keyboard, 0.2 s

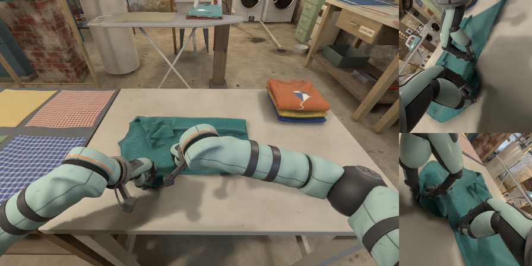R -54 439 310, 0 100 0, -50 0 87, 0, tips 12 39 104, 18 43 105, 5 39 105. L -138 438 261, 0 100 1, -42 1 -91, 7, tips 13 -30 105, 18 -50 105, 3 -50 105. Base. Head 0 28. Camera 452, 0 69 72, 100 0 0

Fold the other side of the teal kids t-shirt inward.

L> d1 w2 x6 thumb 0 -4 0 index 0 3 0 middle 0 3 -1
